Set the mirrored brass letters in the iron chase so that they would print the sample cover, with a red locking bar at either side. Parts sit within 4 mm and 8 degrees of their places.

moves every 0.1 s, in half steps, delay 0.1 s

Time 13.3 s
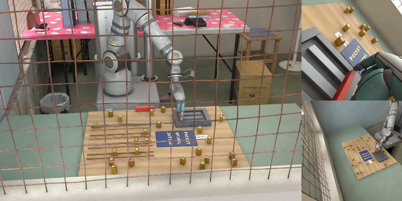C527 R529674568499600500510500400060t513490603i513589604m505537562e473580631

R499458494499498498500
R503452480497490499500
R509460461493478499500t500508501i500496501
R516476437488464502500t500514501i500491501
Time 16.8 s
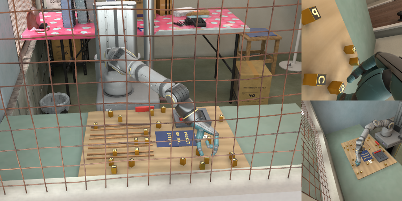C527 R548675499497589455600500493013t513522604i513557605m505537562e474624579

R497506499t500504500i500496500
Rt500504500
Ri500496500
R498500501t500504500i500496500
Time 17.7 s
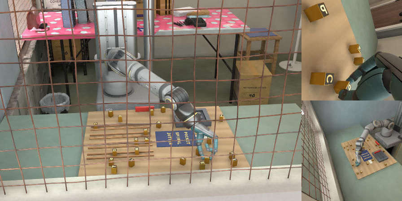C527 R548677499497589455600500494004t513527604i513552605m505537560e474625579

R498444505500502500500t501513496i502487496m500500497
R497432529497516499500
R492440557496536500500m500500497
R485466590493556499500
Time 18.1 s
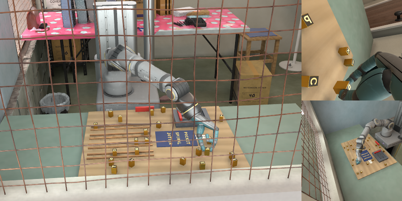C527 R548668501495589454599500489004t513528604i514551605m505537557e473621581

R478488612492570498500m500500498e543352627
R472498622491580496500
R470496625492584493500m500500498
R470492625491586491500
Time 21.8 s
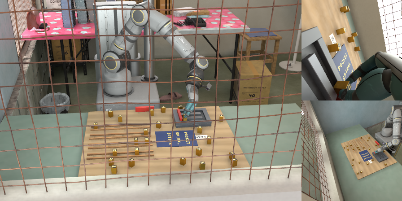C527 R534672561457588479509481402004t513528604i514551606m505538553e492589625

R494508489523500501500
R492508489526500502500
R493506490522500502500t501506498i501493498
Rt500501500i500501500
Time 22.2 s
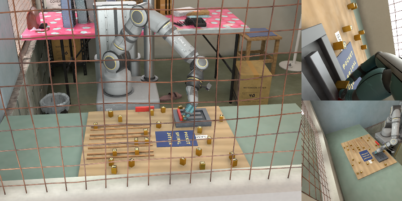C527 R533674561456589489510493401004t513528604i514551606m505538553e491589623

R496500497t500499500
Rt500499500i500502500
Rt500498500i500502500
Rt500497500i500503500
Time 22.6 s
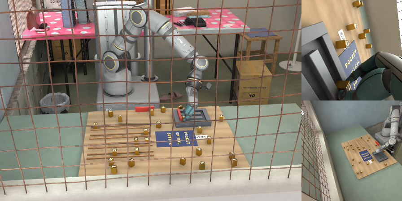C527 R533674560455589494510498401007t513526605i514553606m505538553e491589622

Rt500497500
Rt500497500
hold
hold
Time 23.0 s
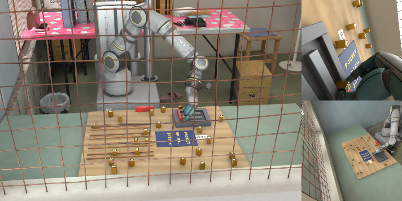C527 R533674560455589494510498401010t513524604i514556606m505538553e491589622

hold
R497480499
R499460498502498499500
R502448492504486498500m500500501
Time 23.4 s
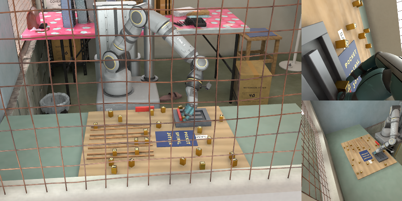C527 R533674560455589494510498401012t513523604i514556606m505538553e491589622

R510452485507470496500t499498500i499502500m500499504
R521468475512448493500m500500505
R526484468516430491500m500500505
R529496462518420488500m500500502
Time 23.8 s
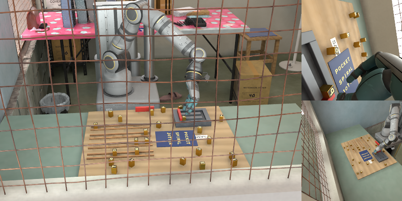C527 R535666558458590491525502403013t513522604i513558606m505537556e485586623

R528498460518416483500m500500502
R530498459517416482500m500500502
R528500460515418478500
R527512461514428479500m500500502
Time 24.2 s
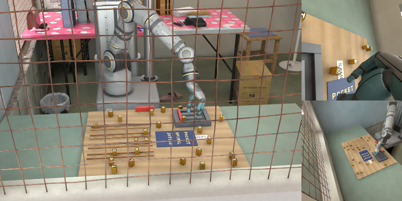C527 R541665551472595484569508428014t513521604i513558606m505537560e479584621

R521522464511440478500
R515536474508456482500
R508540482506468486500m500500501
R504530491
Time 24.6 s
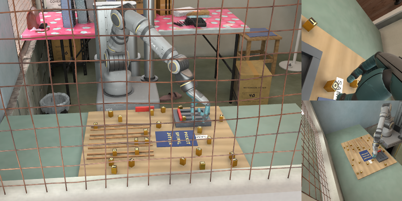C527 R546669545489598483591503459014t513521604i513558606m505537561e472588608

hold
hold
hold
R500514504
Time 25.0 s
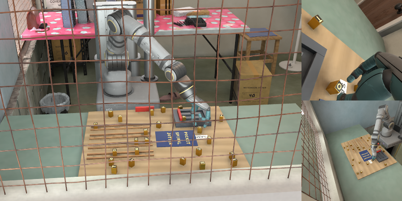C527 R547673544494598484594500467014t513521604i513558606m505537562e470591603

R502526508t500502500i500498499
R502526508t500504499i500494498
R500514504t500502500i500496500
R498506501t500504500i500497500
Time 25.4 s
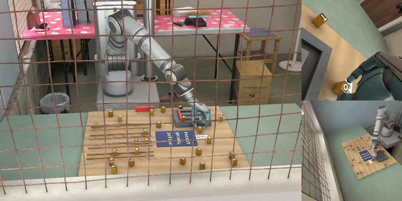C527 R547676545494599484594500466011t513522604i513556605m505537562e471592603

Ri500497501
Rt500503500i500495500
Rt500504500i501495500
Rt500501500i500497499
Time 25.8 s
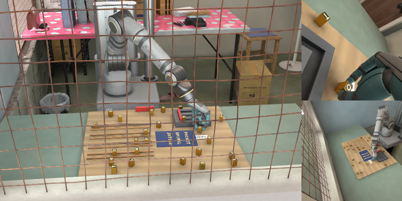C527 R547677545494599484594500466007t513526604i513552606m505537562e471592602

Rt501507498i501493498m500500499
R500498500t501512496i502489496m500500497
R500492500t501514495i502487495
R500468500i502486495m500500497
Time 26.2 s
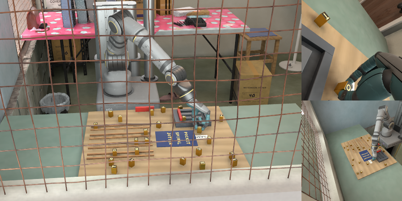C527 R547677545494599484594500466005t513527604i513551605m505537561e471592602

R498446501500502500500t501513496m500500497
R492436506498514501500
R490444515496530500500m500500497
R484464525493550499500
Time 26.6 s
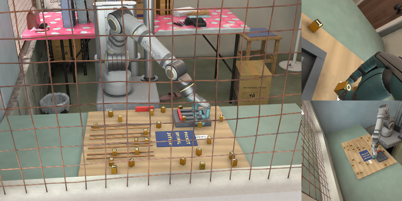C527 R547670546494598484593500464004t513527604i513550605m506537557e471589606

R481482533490564499500
R479492536488572495500m500500498
R477494537487576493500
R476496536488580491500
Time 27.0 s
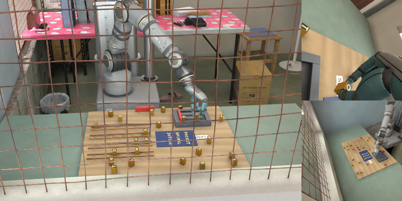C527 R544666551488598482576497435004t513527604i513550605m506537555e477583621

R475496534488582491500
R477498533485578490500
R478498530488568491500
R481502524490554494500
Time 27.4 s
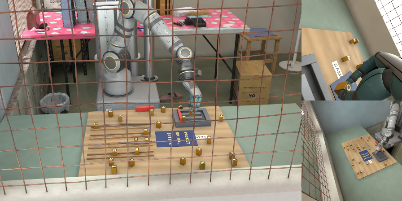C527 R540665557486597482537488408004t513527604i513550605m506537554e480582630

R486508517494538494500
R491510509496522497500
R496506505499510498500
R498500501500504500500
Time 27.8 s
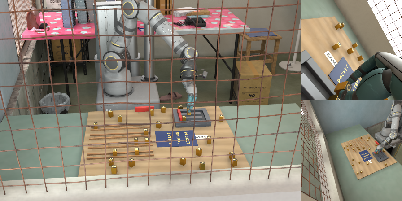C527 R537666561485597481511483402004t513527604i513550605m506537554e482583631

hold
hold
hold
R496502497
R498508496
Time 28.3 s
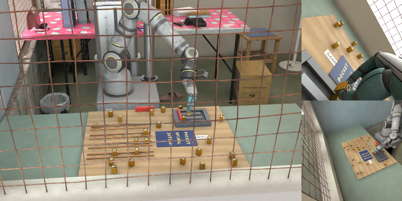C527 R537666561484597481509483402004t513527604i513550605m506537554e483583631

R498512496
R499514498
R499512498
R499512498
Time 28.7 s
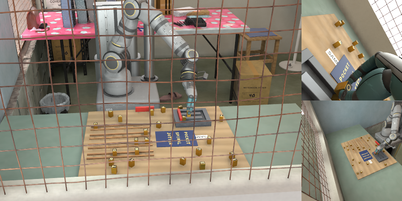C527 R537668561484597481509483402004t513527604i513550605m506537554e484584630

R499512498
R498514501
R498512501
R497508504
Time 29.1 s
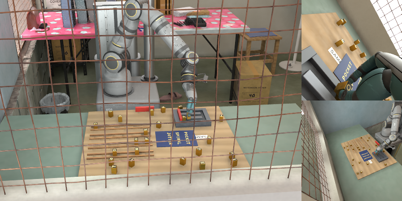C527 R537671561484597481509483402004t513527604i513550605m506537554e485584630

R497506504
R497504504504500500500
R497506499512500501500
R496508493520500503500
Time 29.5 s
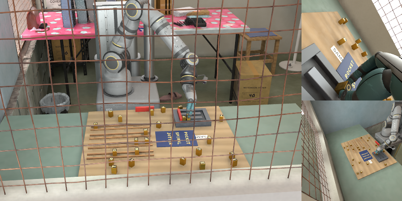C527 R537672562484597482509483402004t513527604i513550605m506537554e486585630

R493510490524500503500
R492508489524500503500t502511497i502488496m500500499
R494504492518500499500t501505499i501495499
R495500496t500500499i500501500m500500501
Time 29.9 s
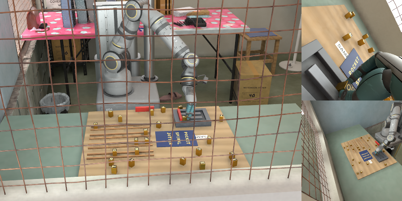C527 R536674561482598494509496400004t513527604i513550605m506537554e486585627

Rt500499500i500501500m500500501
Rt500499500i500502500
Rt500498500i500502500
Rt500498500i500503500
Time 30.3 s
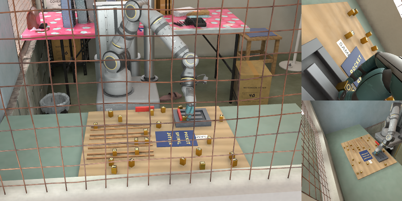C527 R536674560483598498509500400007t513525604i513552606m506537554e485585626

hold
R499498498m500500502
R499482498m500501503
R498464496m500501504
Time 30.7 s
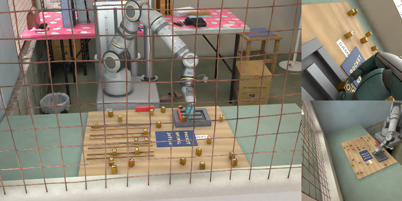C527 R536674560483598498509500400010t513523604i513555606m506537555e485585626

R499452480502494499500m500499506
R501452456503484496500t500499500i500501499m500498504
R506466422506472494500t500498500i500502499m499499503
R508482393507462492500i500502500
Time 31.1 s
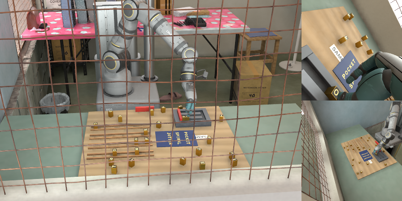C527 R536667558483599498512501401010t513523604i513556605m506537561e483584626

R509494373506454490500m500500501
R508498364505452488500m500500501
R509500361504452486500
R508500364503452485500
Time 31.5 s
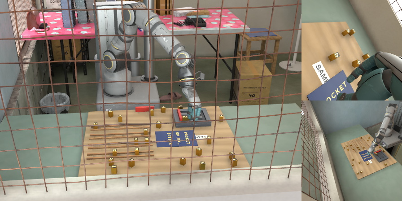C527 R539665538488599499537504407013t513522604i513558605m505536562e483588616

R508510375503456485500
R503522392501462486500
R502536419502472487500
R501542443502480492500
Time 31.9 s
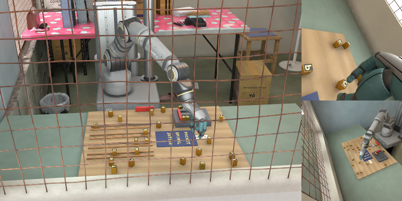C527 R541667516496600500560502420013t513522604i513558605m505536562e480600597

R502534470500488496500
hold
hold
R498500501
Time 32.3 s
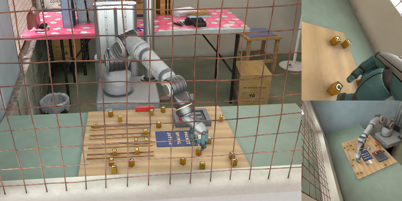C527 R541673508499600500568500426013t513522604i513558605m505536562e479608589

hold
hold
R504510503
R508522507t500501500i500498500
R508526507t500503500i500496499
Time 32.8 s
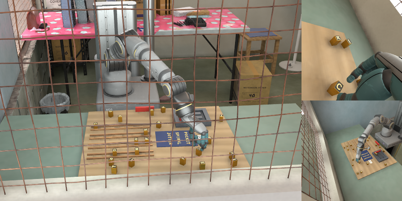C527 R541673508500600500568500426013t513522604i513558605m505536562e478608589

R505516504t500501500i500499500
R498508501t500504500i500495500
R498504501i500496500
Rt500504500i500495500
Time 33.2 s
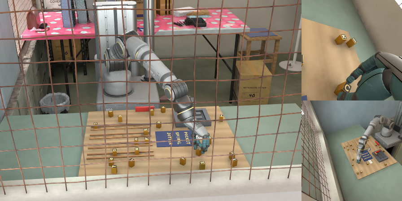C527 R542677509500600500568500426010t513524604i513555605m505536562e479609589

Rt500504500i500495500
Rt500502499i500497499
Rt500507498i501492497m500500498
R497498499t501512496i502488495m500500497
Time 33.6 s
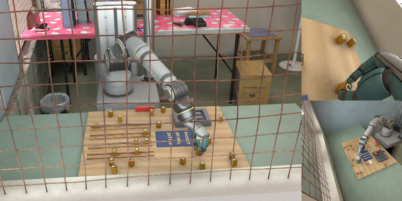C527 R542677509500600500568500426005t513526605i513551606m505536562e479609588

R497492499
R498474501t501513496i502488496m500500497
R498450501
R500432500m500500497
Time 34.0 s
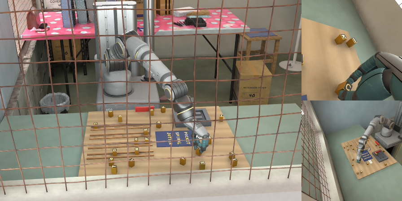C527 R542676509500600500568500426004t513526604i513550605m505537559e479609589

R499426498
R500446500
R498470501m500500498
hold
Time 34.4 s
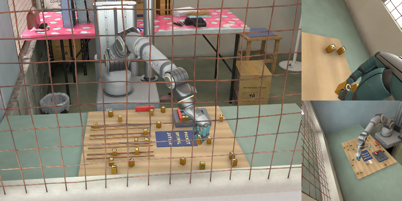C527 R542665509500600500568500426004t513527604i513550605m505537557e479606591

hold
Rm500500498
hold
B500507500
Rm500501499 B500520500
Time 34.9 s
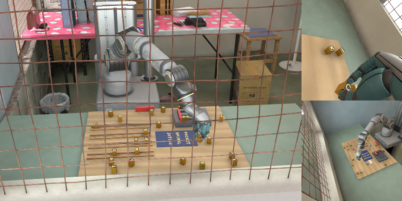C527 R542664509500600500568500426004t513527604i513550605m505537554e479606591

B500536500
B500549500
B500556500
B500558500
